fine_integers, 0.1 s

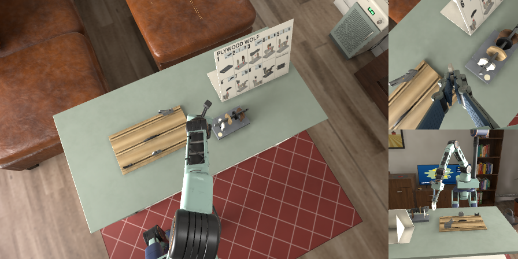R 541 -358 193, 36 -24 -90, -55 -83 0, 5. Base. Camera 270 -198 1153, 24 -11 -96, -43 -90 0
54127,-35836,19344,28138,-8437,6465,527,0,0,0

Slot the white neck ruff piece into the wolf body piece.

53053,-37651,20644,29042,-6176,6969,0,-2,-13,0
